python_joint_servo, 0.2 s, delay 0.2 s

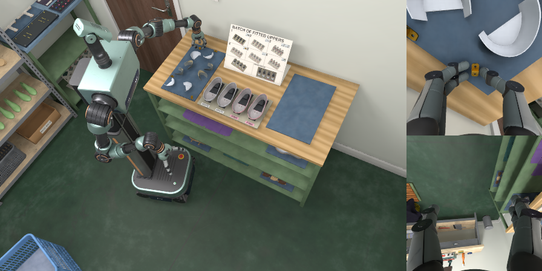R joints -21 9 140 7 -97 -67, 361 -253 166, 37 0 -93, 26 96 10, 126, tips 0 -75 146, 12 74 147, -12 74 147. L joints -1 59 42 69 -66 -24, 281 730 25, 0 0 -100, -94 -35 0, 19, tips 0 19 145, 12 -17 146, -12 -18 146. Torso joints 876. Base. Camera 861 -910 1726, -21 46 -86, 97 19 -14
right.servo_j([-0.363, 0.161, 2.444, 0.117, -1.697, -1.166])
right.gripper.move(0.126)
right.move_thumb(0.000, -0.075, 0.146)
right.move_index(0.012, 0.074, 0.147)
right.move_middle(-0.012, 0.074, 0.147)
left.servo_j([-0.022, 1.023, 0.726, 1.203, -1.157, -0.416])
left.gripper.move(0.019)
left.move_thumb(0.000, 0.019, 0.145)
left.move_index(0.012, -0.017, 0.146)
left.move_middle(-0.012, -0.018, 0.146)
torso.move(0.876)
base.move(0.000, 0.000, 0.000)

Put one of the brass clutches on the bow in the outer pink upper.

right.servo_j([-0.363, 0.159, 2.444, 0.115, -1.698, -1.168])
left.servo_j([-0.021, 1.022, 0.724, 1.203, -1.155, -0.417])
left.gripper.move(0.004)
left.move_thumb(0.000, 0.011, 0.146)
left.move_index(0.012, -0.009, 0.147)
left.move_middle(-0.012, -0.010, 0.147)
